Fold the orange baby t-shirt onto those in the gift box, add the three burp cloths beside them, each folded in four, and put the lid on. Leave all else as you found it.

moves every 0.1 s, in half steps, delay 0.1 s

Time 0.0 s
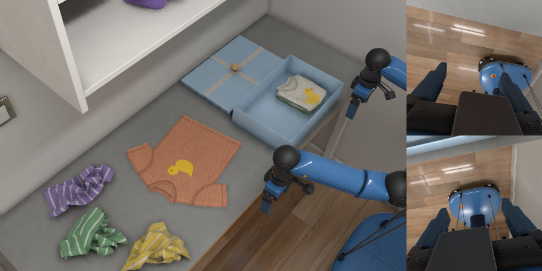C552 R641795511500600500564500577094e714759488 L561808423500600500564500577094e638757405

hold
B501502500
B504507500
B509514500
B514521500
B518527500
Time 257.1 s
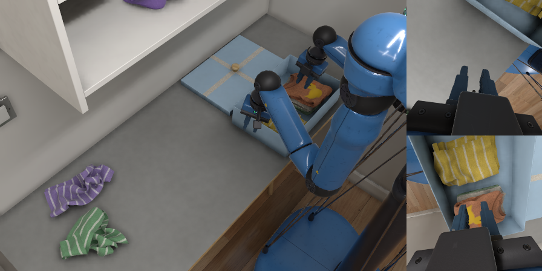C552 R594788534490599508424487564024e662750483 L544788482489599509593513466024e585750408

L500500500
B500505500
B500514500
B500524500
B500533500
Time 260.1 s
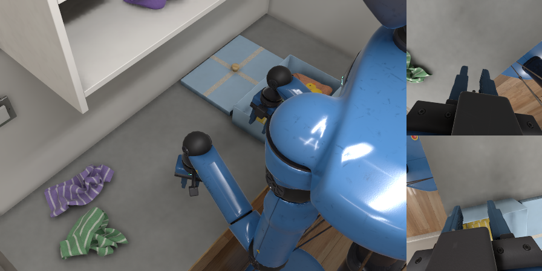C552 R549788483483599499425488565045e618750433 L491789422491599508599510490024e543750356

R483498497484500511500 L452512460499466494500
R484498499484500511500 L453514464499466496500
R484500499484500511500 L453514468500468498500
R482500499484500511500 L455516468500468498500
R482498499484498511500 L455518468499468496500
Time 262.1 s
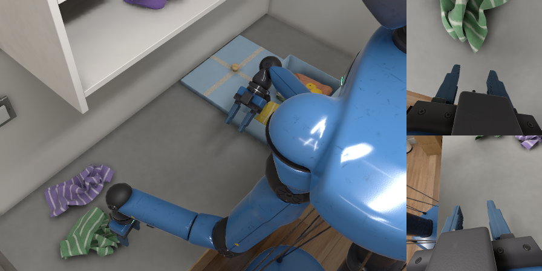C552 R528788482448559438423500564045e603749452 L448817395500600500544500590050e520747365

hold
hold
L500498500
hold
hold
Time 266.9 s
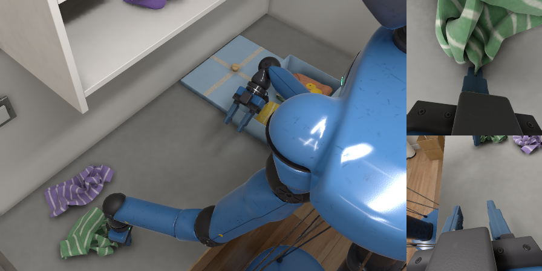C552 R527788482447558437423500564045e603749452 L443833398501600499525501597002e511743369

L497444505502512502500
L497434507502516502500
L498426509503518504500
L500424510501522504500
L502428510501524506500
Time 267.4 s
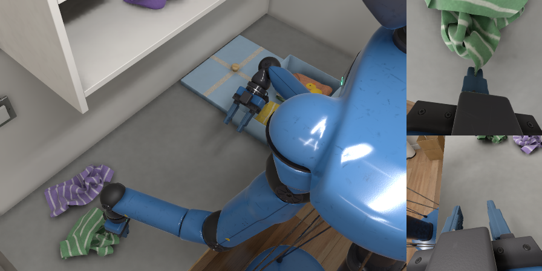C552 R527788482447558437423500564045e603749452 L443815400497600502539499592002e517745367

L505434507503526508500
L506438509503528508500
L506440513504532509500
L509444515504534511500
L511446516505534513500
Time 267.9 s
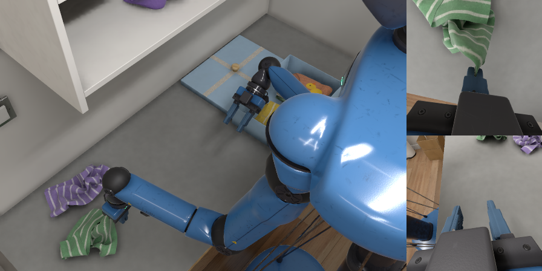C552 R527788482447558437423500564045e603749452 L444797403490599507562501578002e522747365

L511448518505534515500
L514448520505534515500
L514448522505534515500
L514450522505532515500
L514450522503530514500
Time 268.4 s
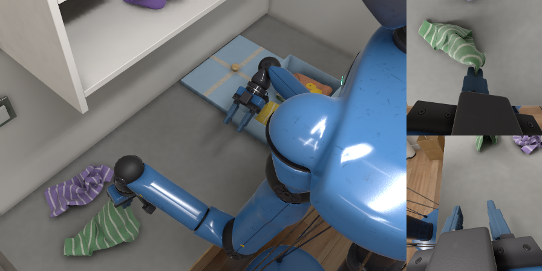C552 R527788482447558437423500564045e603749452 L447783408479596516583509555002e528749363

L516448521503530514500
L517448523503530516500
L518448523501528516500
L521448525501528518500
L523448526502528520500
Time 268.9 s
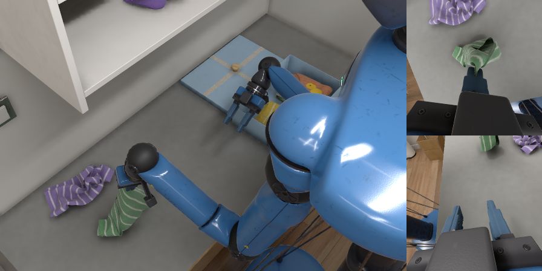C552 R527788482447558437423500564045e603749452 L452768415471592525593521530002e531749363

L525450526500528520500
L527450526500528522500
L527450527500528522500
L530450529498526523500
L530452531498526523500
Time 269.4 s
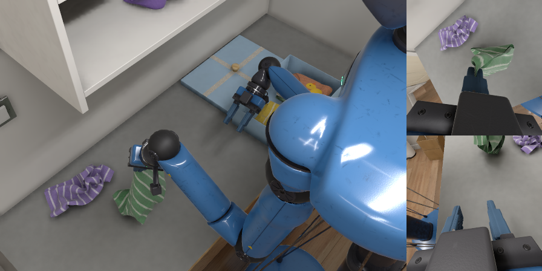C552 R527788482447558437423500564045e603749452 L459756421461586533592539507002e534750362

L532452533498526523500
L532452533496526523500
L533454535494524523500
L535456536494524523500
L537456538494524523500
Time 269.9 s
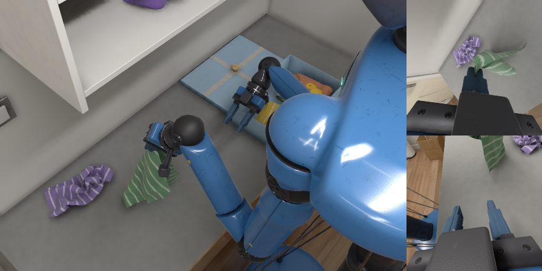C552 R527788482447558437423500564045e603749452 L468742431451577541578559482002e537750363

L540456539494522523500
L542458541495522525500
L540462539494520523500
L535466536496518521500
L530474529497514517500
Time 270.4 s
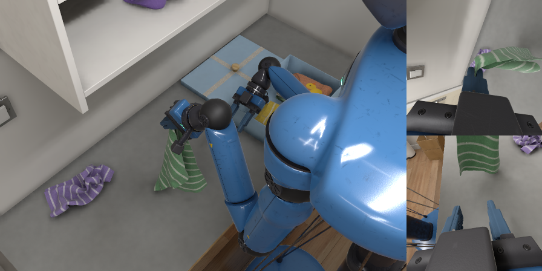C552 R527788482447558437423500564045e603749452 L478731441444569546560572465002e537749366

L522482522496510513500
L512490512497506507500
hold
hold
hold
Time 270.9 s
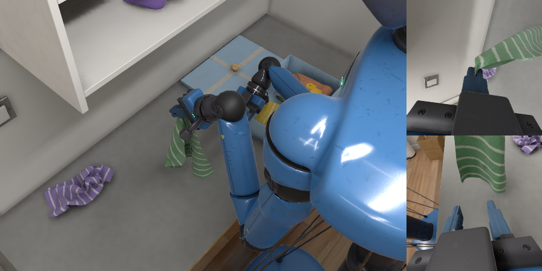C552 R528788482447558437423500564045e603749452 L483727446441564549549577459002e538749368

hold
hold
hold
hold
hold
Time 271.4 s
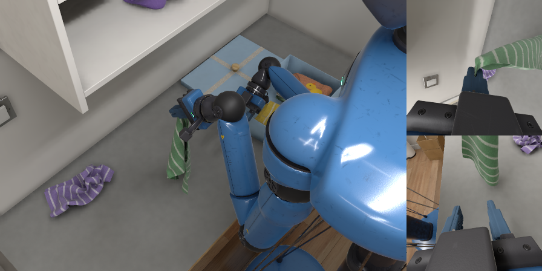C552 R527788482447558437423500564045e603749452 L483727446441564549549577459002e538749368

hold
hold
hold
hold
hold
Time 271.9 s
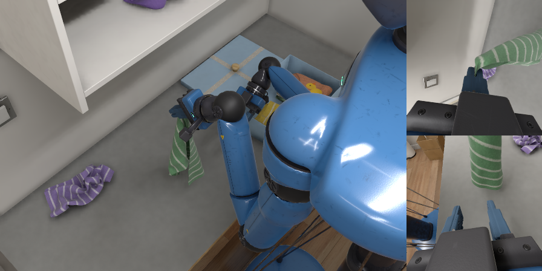C552 R527788482447558437423500564045e603749452 L483727446441564549549577459002e538749368

hold
hold
hold
hold
hold
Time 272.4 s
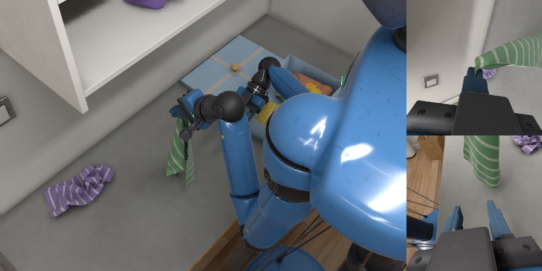C552 R527788482447558437423500564045e603749452 L483727446441564549549577459002e538749368

hold
hold
hold
hold
hold
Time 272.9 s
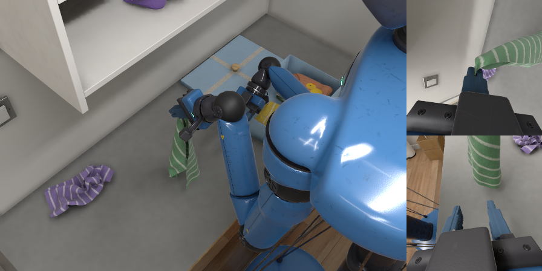C552 R527788482447558437423500564045e603749452 L483727446441564549549577459002e538749368

hold
hold
hold
hold
hold
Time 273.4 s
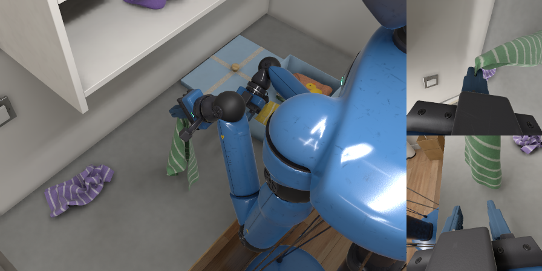C552 R527788482447558437423500564045e603749452 L483727446441564549549577459002e538749368

hold
hold
hold
hold
hold
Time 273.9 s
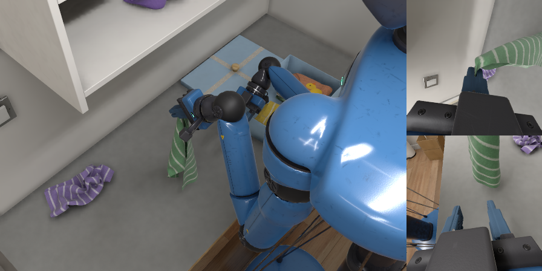C552 R527788482447558437423500564045e603749452 L483727446441564549549577459002e538749368

hold
hold
hold
hold
hold
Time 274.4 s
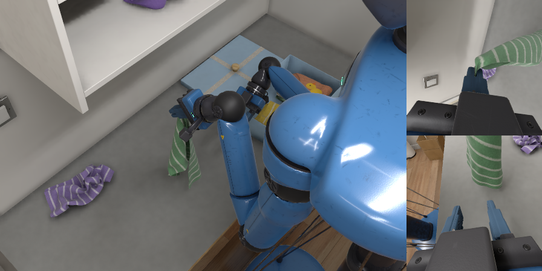C552 R527788482447558437423500564045e603749452 L483727446441564549549577459002e538749368

hold
hold
hold
hold
hold
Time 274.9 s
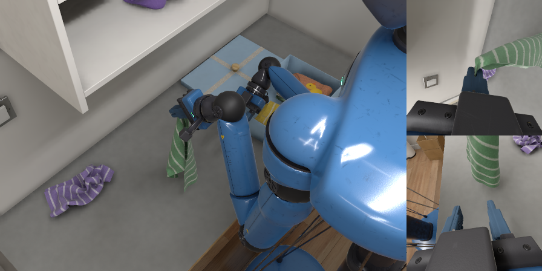C552 R527788482447558437423500564045e603749452 L483727446441564549549577459002e538749368

hold
hold
hold
hold
hold
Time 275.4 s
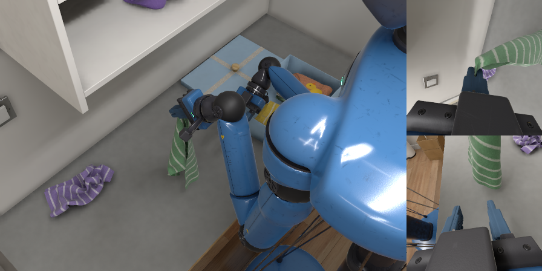C552 R527788482447558437423500564045e603749452 L483727446441564549549577459002e538749368

hold
hold
hold
hold
hold
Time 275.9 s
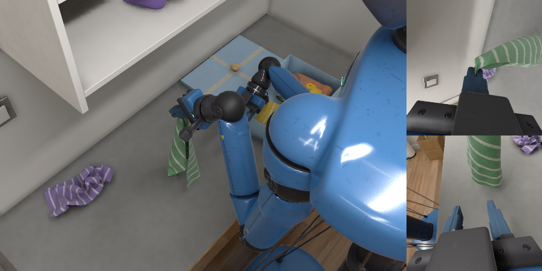C552 R527788482447558437423500564045e603749452 L483727446441564549549577459002e538749368

hold
hold
hold
hold
hold
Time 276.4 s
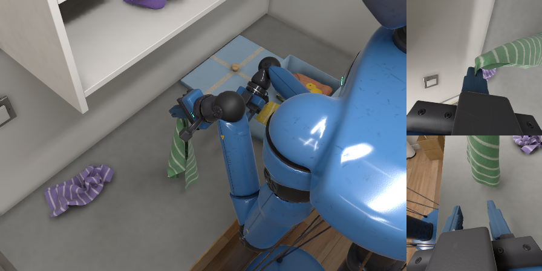C552 R527788482447558437423500564045e603749452 L483727446441564549549577459002e538749368

hold
hold
hold
hold
hold
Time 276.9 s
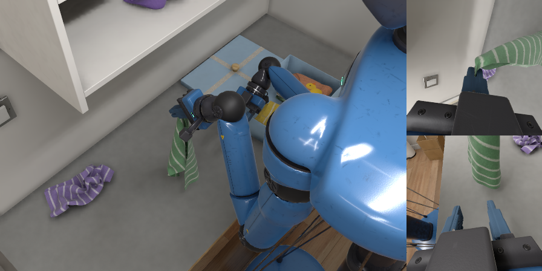C552 R527788482447558437423500564045e603749452 L483727446441564549549577459002e538749368

hold
hold
hold
hold
hold
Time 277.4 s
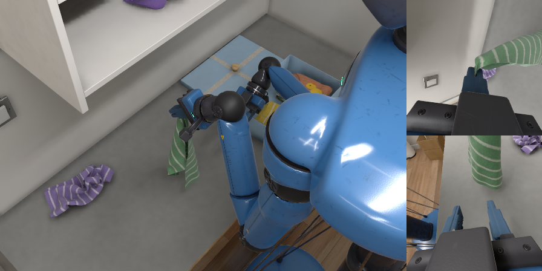C552 R527788482447558437423500564045e603749452 L483727446441564549549577459002e538749368

hold
hold
hold
hold
hold
